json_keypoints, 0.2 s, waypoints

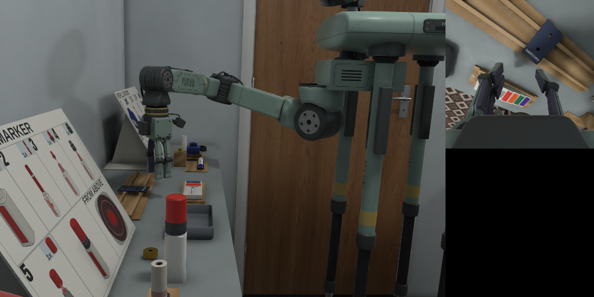R 683 114 77, 0 0 -100, 59 -81 0, 62. Base. Camera 490 1203 359, 1 -98 -20, -100 -2 3
{"arm": {"points": [683.8, 114.5, 196.5, 659.4, 147.3, 76.6, 707.5, 81.4, 76.5]}, "base": [0.0, 0.0, 0.000]}

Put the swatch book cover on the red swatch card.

{"arm": {"points": [716.5, 109.7, 195.6, 703.9, 148.6, 75.7, 728.1, 70.7, 75.6]}, "base": [-0.1, -0.1, 0.000]}
